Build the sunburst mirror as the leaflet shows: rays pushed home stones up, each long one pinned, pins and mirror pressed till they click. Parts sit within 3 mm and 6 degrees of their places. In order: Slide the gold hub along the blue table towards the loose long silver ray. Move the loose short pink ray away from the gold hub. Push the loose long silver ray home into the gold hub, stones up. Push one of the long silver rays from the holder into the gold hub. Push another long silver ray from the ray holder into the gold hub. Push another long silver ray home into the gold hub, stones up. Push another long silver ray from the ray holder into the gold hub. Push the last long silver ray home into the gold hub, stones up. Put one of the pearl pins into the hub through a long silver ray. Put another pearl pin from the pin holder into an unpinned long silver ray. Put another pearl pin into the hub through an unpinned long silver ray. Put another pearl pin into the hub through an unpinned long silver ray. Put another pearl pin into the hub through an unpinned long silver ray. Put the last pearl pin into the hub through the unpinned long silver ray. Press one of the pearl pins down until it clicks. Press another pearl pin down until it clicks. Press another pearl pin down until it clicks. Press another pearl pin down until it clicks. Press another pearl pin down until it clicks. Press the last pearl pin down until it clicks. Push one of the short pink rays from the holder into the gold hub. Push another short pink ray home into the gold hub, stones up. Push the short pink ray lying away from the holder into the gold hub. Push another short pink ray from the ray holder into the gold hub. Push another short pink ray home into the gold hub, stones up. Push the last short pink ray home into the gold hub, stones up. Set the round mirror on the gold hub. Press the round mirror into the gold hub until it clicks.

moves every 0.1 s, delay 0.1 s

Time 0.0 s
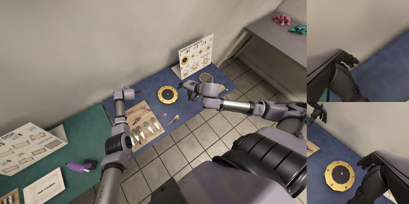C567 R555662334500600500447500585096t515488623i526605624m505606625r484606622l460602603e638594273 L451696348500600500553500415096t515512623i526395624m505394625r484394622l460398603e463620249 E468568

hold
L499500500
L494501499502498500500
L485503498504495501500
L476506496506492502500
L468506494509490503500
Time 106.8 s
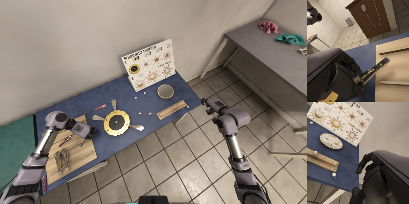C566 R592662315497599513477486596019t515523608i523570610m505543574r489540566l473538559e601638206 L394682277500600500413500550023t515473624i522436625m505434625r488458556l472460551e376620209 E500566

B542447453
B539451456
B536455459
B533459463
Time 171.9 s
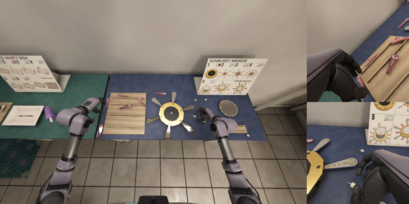C566 R585691312449586504529513595011t515528608i522564610m505543574r489540566l473538560e597644205 L414663317503599514475514404034t515478625i523428625m505429625r489460566l473462559e400640209 E500566

R498518500
R500509500
hold
hold
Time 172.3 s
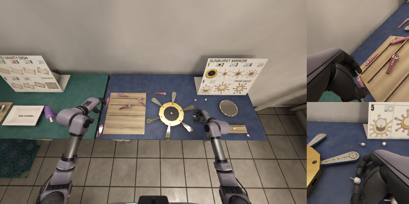C566 R584698312449586507534512593011t515528608i522564610m505543574r489540566l473538560e591647204 L414663317503599514475514404034t515478625i523428625m505429625r489460566l473462559e400640209 E500566

R500500500
hold
R500501500
R500502500
R500503500
R500503501
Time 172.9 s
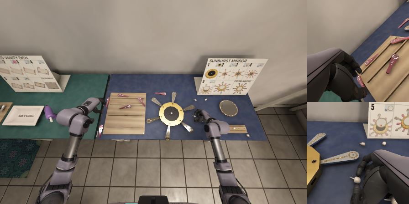C566 R584699312449586507534512593011t515528608i522564610m505543574r489540566l473538560e591647204 L414663317503599514475514404034t515478625i523428625m505429625r489460566l473462559e400640209 E500566

R500500500
hold
Ri500501501
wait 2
Ri500501500
Rt500502500i500499500
Rt500505500i499495500
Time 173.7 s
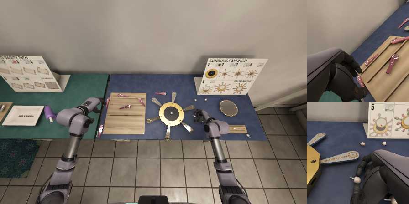C566 R584699312449586507534512593011t515528608i522564610m505543574r489540566l473538560e591647204 L414663317503599514475514404034t515478625i523428625m505429625r489460566l473462559e400640209 E500566

hold
R500500500t500504500i499495500
Ri499495500
Rt500497500i500499500
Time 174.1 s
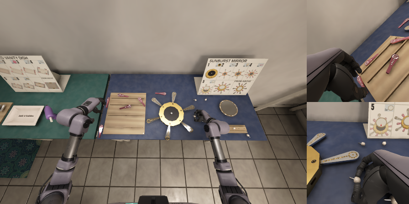C566 R584699312449586507534512593003t515533608i522559610m505543574r489540566l473538560e591647204 L414663317503599514475514404034t515478625i523428625m505429625r489460566l473462559e400640209 E500566

Rt501502498i500496497m500500499r500500499l500500499
Rt502509495i500491494m500500497r500500497l500500497
Rt502512495i499490494
Rt501506498i500496498m500500497r500500497l500500497
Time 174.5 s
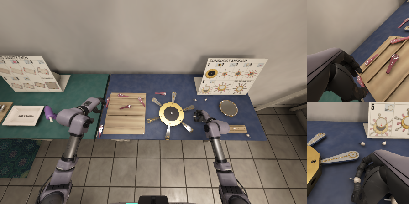C566 R584699312449586507534512593002t515533607i522556608m505544572r489540564l473538558e591647204 L414663317503599514475514404034t515478625i523428625m505429625r489460566l473462559e400640209 E500566

R500501500t501506499i499495498m500500497r500500497l500500498
Rm500500497r500500497l500500498
Rm500500497r500500497l500500498
R500501500t502506498i500493497m500500497r500501497l500501498
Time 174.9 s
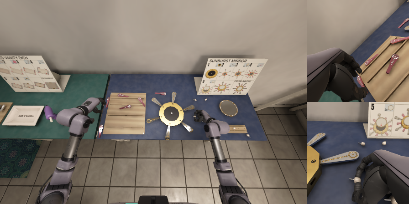C566 R584699312449586507534512593001t515534607i522557609m505544569r489540561l473538555e591647204 L414663317503599514475514404034t515478625i523428625m505429625r489460566l473462559e400640209 E500566

Rm500500497l500501498
Rt502509497i499491496m500500497r500501497l500501498
Rt502511496i499490494m500500497r500501498l500501498
Rt502512495i499488493m500501498
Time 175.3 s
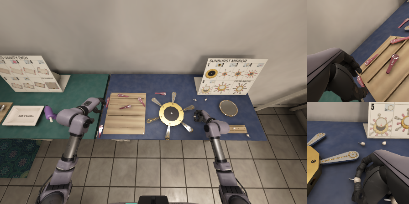C566 R584699312449586507534512593001t515534607i522556609m505544565r488542557l473539552e591647204 L414663317503599514475514404034t515478625i523428625m505429625r489460566l473462559e400640209 E500566

Rt503513494i499487492r500501499l500501499
R500500500t503515493i499486491m500501499
R500494500
R500487500
